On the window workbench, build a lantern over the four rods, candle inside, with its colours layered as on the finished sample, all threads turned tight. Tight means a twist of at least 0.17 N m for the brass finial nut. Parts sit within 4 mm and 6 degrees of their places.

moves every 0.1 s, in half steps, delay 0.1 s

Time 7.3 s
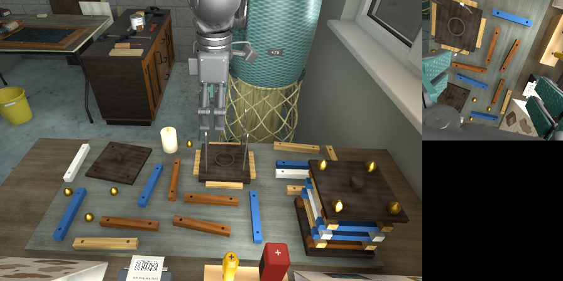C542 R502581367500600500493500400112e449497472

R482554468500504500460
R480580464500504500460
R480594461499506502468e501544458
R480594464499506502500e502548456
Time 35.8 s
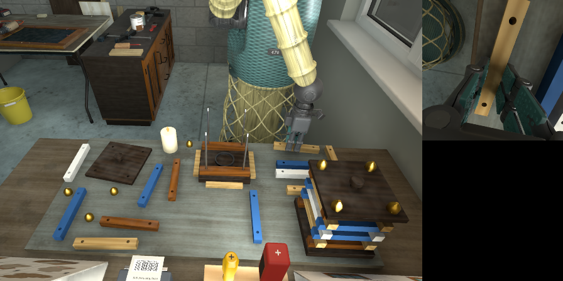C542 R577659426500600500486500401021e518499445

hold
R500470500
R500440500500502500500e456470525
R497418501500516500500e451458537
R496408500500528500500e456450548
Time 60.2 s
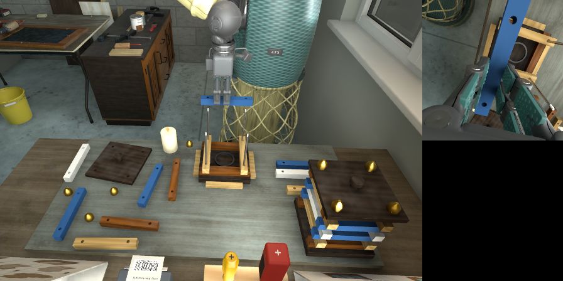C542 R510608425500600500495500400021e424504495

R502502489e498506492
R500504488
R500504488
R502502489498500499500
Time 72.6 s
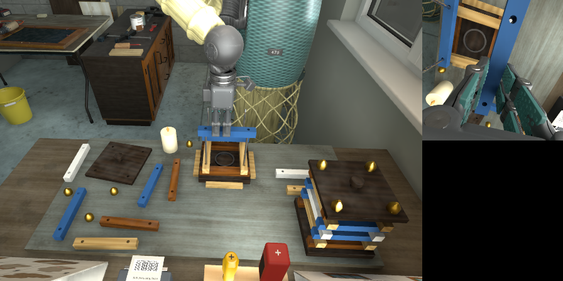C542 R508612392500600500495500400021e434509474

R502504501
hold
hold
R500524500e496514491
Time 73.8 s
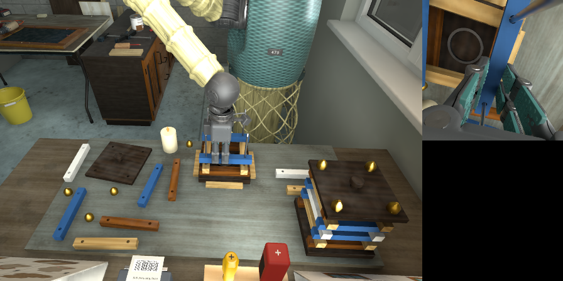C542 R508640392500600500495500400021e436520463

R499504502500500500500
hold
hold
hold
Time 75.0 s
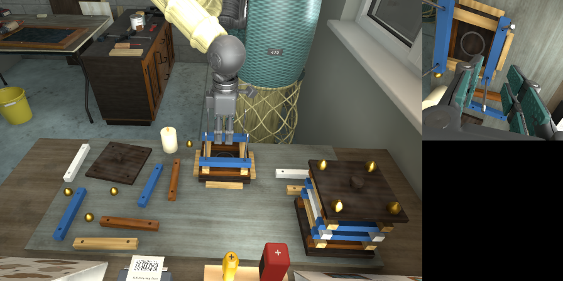C542 R511614392500600499495499400039e436509472

R602480500e564474462
R608510501e571486450
R605528502e575494445
R604536504e577498445
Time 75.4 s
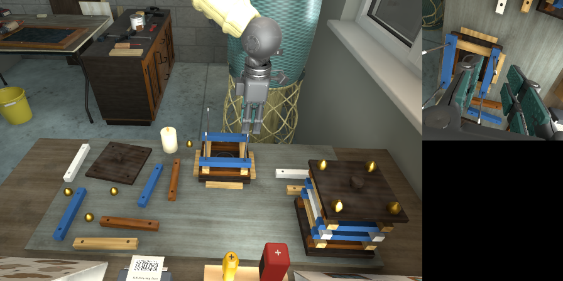C542 R528608392500600500495500400038e449503465

R602542503e577504445
R600546502e577510445
R596554501e579516446
R589564501e576524446
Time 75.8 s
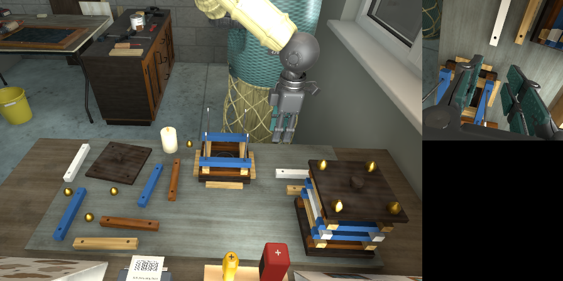C542 R553617393499600500495500400039e467504453

R574578502e568532448
R558588501e561538451
R538594500e548542457
R521594501e535544463
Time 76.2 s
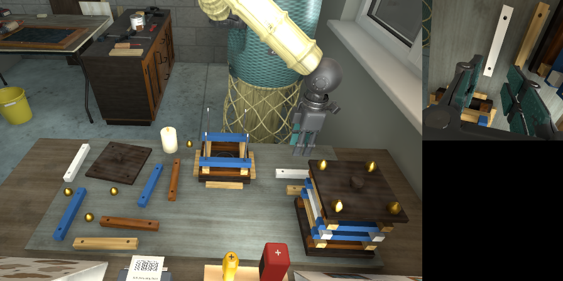C542 R570633393499600500495500400039e483510442

R506578501e521538471
R500556500
R498528499
R499510502
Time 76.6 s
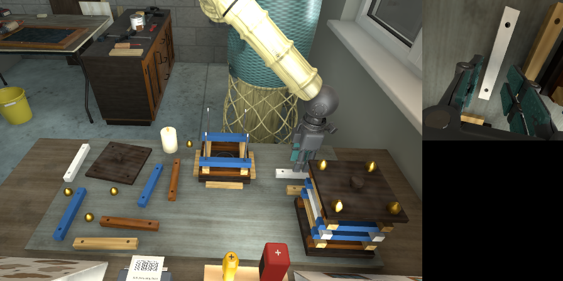C542 R573650393500600500495500400039e489518435

hold
hold
R498518499
R497536498
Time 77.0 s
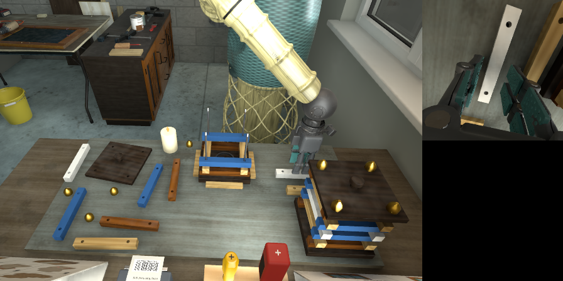C542 R573651393500600500495500400039e489518435

R498540499
R500532500
R500518500e501514494
hold
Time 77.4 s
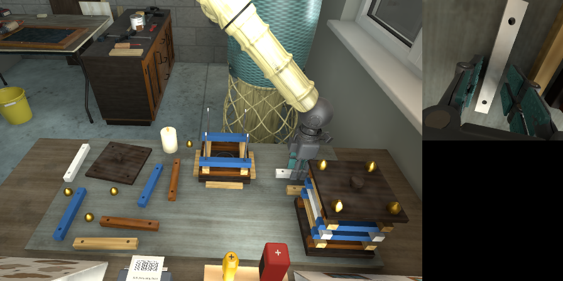C542 R572659393500600500495500400039e491522433

hold
R500498500500500500462
hold
hold
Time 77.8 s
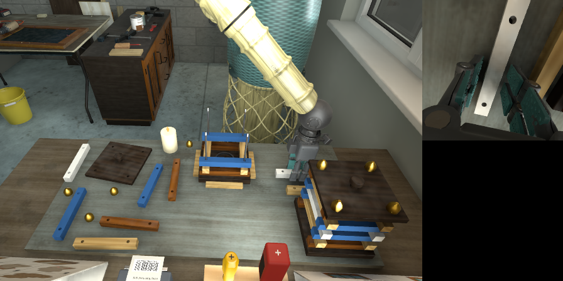C542 R572659393500600500495500400039e491523432

hold
hold
hold
R499472502
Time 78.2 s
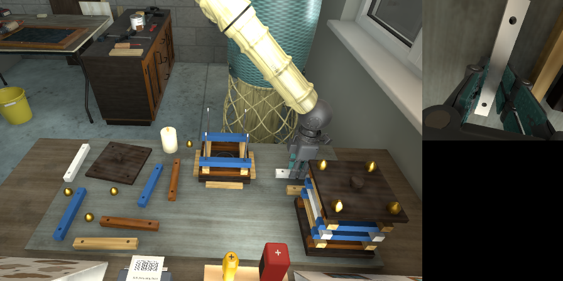C542 R572659393500600500495500400021e491523432

R496446502500502500500
R490436505500512500500e480462525
R485444509500526500500e481462526
R480452509500532500500e483460527
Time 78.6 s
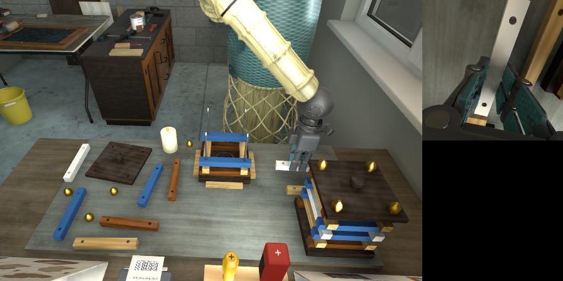C542 R570649394500600499489500401021e488517436

R478454509500534500500e486460529
R475456510500536500500e485460531
R474458512502536501500
R472458511502536501500
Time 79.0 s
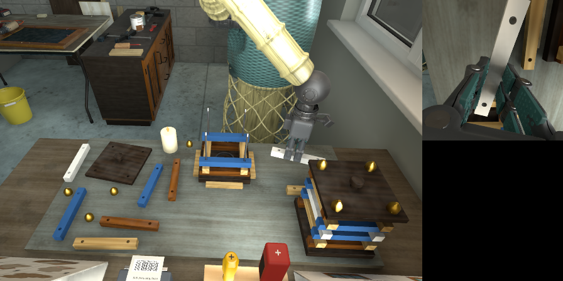C542 R565639396500600499463499407021e484508443

R471460512500534500500
R470460514500534500500
R468462513500536500500e480468535
R468462513502536501500
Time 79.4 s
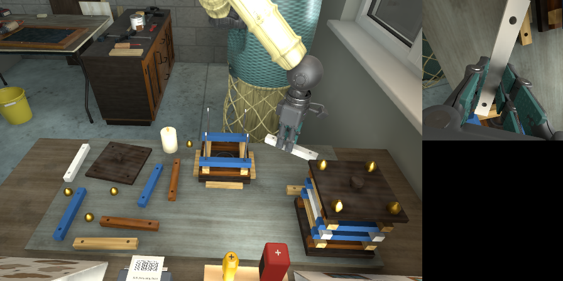C542 R559630399500600499440499420021e481499450

R466462512502534501500
R468462513500534500500
R468464513500536500500
R468464513500536500500
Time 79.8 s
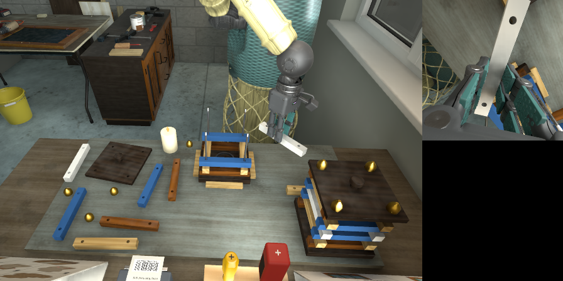C542 R551622401500600499421500439021e477492459

R465464514500536500500e482472540
R467462515500534500500e480474539
R467462515502534501500e486472541
R465464514502536501500e491470541
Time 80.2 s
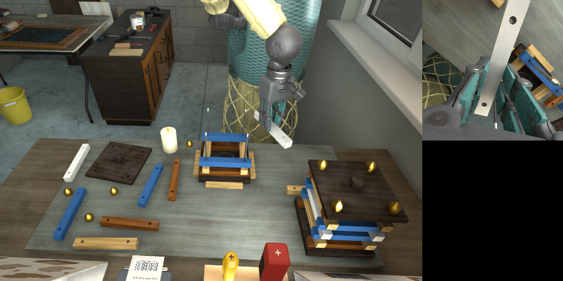C542 R544614404501600499408500462021e474485468

R465466514500536500500
R464466515500534500500
R464472515500534500500
R469488511502534501500
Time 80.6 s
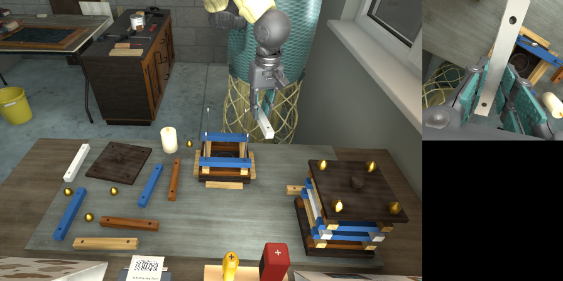C542 R536607408501600499401501487021e471478477

R479506508502530501500
R490510505500516500500
hold
R499498502500500500500
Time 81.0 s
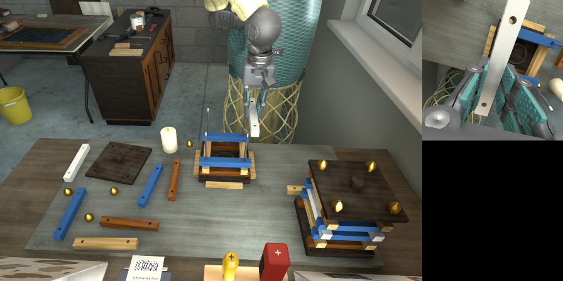C542 R532608409501600500400501505021e472475482

hold
R501500498
R497502501
R492502502
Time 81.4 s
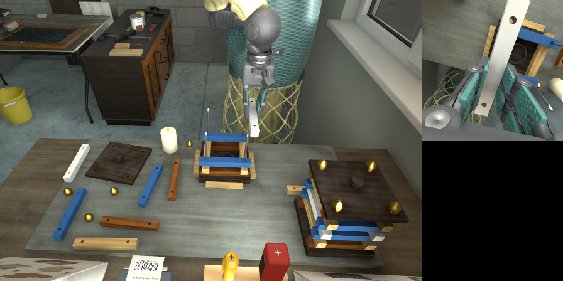C542 R532608409501600500400501505021e472475482

R489502503
R490504501
R490504501e490504501
R490502501e490504501
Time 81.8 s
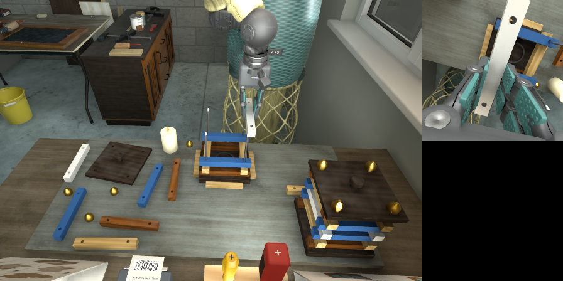C542 R530608409501600500400501505021e471476482

R492502502e493504500
R496506502e499504497
R499510502e503504495
R500510500e504502493
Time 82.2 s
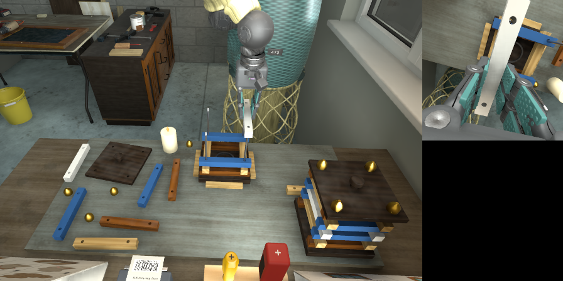C542 R528610410501600500400501505021e469476482

R500510500e504504493
R500510500e504504493
R500512500e503504492
R502510501e503504492
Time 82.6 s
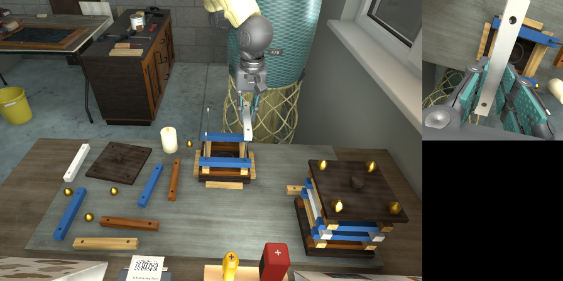C542 R528612410501600500400501505021e470477481

R502506501
hold
hold
R500522500
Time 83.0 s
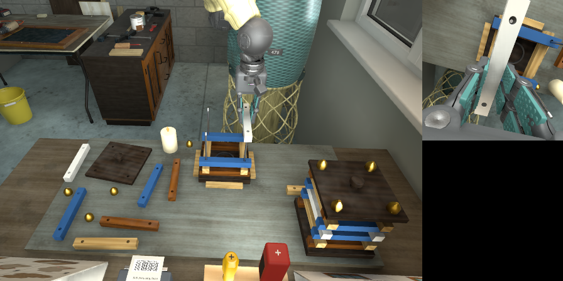C542 R528613410501600500400501505021e470477480

R500546500
R501566498e521520459
R503574499e523524453
R502572501e523526456
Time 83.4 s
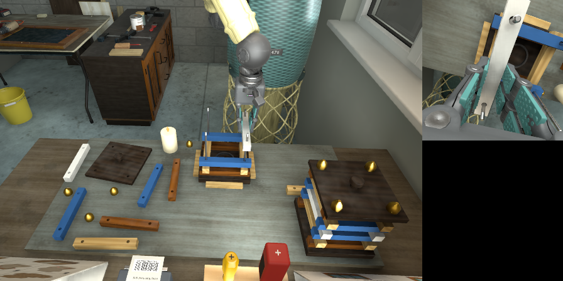C542 R528624409501600500400501505021e473480474

R500560500e522524462
R499544502e518516471
R499530502500500500510e513512480
R502514501500500500508e506506490
